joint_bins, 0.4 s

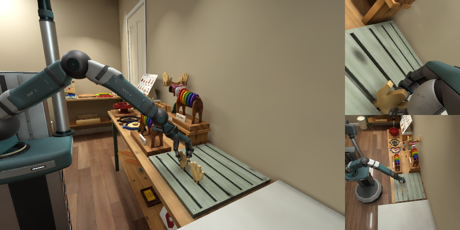R joints -75 46 84 11 -19, 235 659 854, 20 0 -98, 0 100 0, 24, tips 15 28 124, 24 66 125, 6 67 125. Torso joints 574. Base. Camera 825 264 1254, -84 47 -26, 48 88 3

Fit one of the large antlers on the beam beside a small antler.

128 129 129 127 128 47 129 131 129 128 124 128 128 125 128 128 128 128 128
